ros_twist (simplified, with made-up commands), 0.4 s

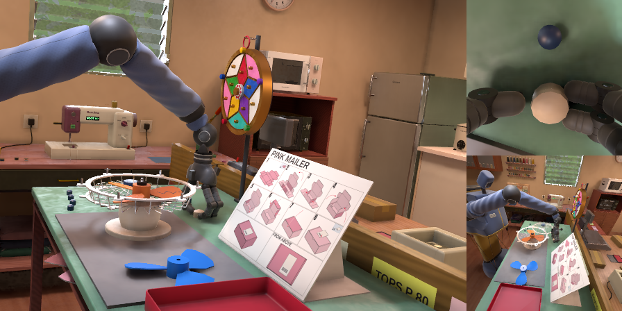R 876 84 863, 0 0 -100, 60 -80 0, 35, tips 0 -30 158, 15 28 160, -15 29 159. Base. Camera 639 -1498 1333, 20 97 -16, 98 -19 10

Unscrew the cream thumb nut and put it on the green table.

twist: {linear: {x: 0.001, y: 0.003, z: 0.002}, angular: {x: 0.00, y: 0.00, z: 0.00}}
gripper: {position: 0.036}
thumb: {thumb_x: 0.000, thumb_y: 0.000, thumb_z: 0.000}
index: {index_x: 0.000, index_y: 0.000, index_z: 0.000}
middle: {middle_x: 0.000, middle_y: 0.000, middle_z: 0.000}
cmd_vel: {linear: {x: 0.000, y: 0.000}, angular: {z: 0.000}}
